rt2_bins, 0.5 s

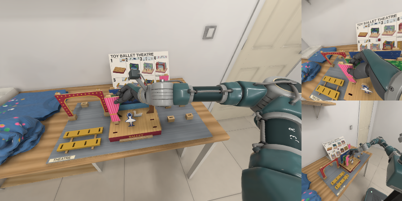R 522 5 200, 16 79 -59, 99 -15 7, 1, tips 17 39 124, 24 55 125, 7 55 126, -10 43 56, -22 42 51. Base. Head -17 40. Camera 134 -28 500, 74 -22 -64, -29 -96 0

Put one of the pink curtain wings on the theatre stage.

0 128 128 119 128 128 128 255 126 128 128 128 128 128 128 128 128 128 128 128 128 128 128 128 128 128 128 128
